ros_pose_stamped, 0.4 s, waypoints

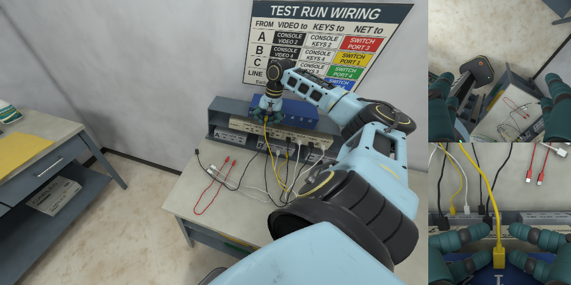R 405 -555 225, -1 1 -100, 85 53 0, 19, tips 19 -18 109, 19 17 109, -19 18 109, -19 -18 109. L 500 277 574, 0 0 -100, 91 -43 0, 112, tips 19 66 131, 19 -66 131, -19 -66 131, -19 66 131. Base. Head -38 45. Camera 117 -52 646, 56 -44 -71, -62 -79 0
right_pose: {position: {x: 0.4048, y: -0.5553, z: 0.2253}, orientation: {x: -0.482, y: -0.876, z: -0.004, w: 0.006}}
right_gripper: {position: 0.0187}
right_thumb: {thumb_x: 0.0186, thumb_y: -0.0176, thumb_z: 0.1091}
right_index: {index_x: 0.0186, index_y: 0.0173, index_z: 0.1093}
right_middle: {middle_x: -0.0186, middle_y: 0.0179, middle_z: 0.1093}
right_ring: {ring_x: -0.0186, ring_y: -0.0178, ring_z: 0.1092}
left_pose: {position: {x: 0.4998, y: 0.2766, z: 0.5743}, orientation: {x: 0.844, y: 0.536, z: -0.001, w: 0.001}}
left_gripper: {position: 0.1117}
left_thumb: {thumb_x: 0.0186, thumb_y: 0.0661, thumb_z: 0.1311}
left_index: {index_x: 0.0186, index_y: -0.0661, index_z: 0.1310}
left_middle: {middle_x: -0.0186, middle_y: -0.0661, middle_z: 0.1310}
left_ring: {ring_x: -0.0186, ring_y: 0.0661, ring_z: 0.1310}
base: {forward: 0.0000, left: 0.0000, turn_left: 0.000}
head: {pan: -0.664, tilt: 0.785}

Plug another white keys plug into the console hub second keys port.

right_pose: {position: {x: 0.3910, y: -0.5215, z: 0.2492}, orientation: {x: -0.470, y: -0.883, z: -0.003, w: 0.007}}
right_gripper: {position: 0.0258}
right_thumb: {thumb_x: 0.0186, thumb_y: -0.0206, thumb_z: 0.1091}
right_index: {index_x: 0.0186, index_y: 0.0213, index_z: 0.1093}
right_middle: {middle_x: -0.0186, middle_y: 0.0210, middle_z: 0.1094}
right_ring: {ring_x: -0.0186, ring_y: -0.0211, ring_z: 0.1093}
left_pose: {position: {x: 0.5004, y: 0.2760, z: 0.5741}, orientation: {x: 0.844, y: 0.536, z: -0.002, w: 0.001}}
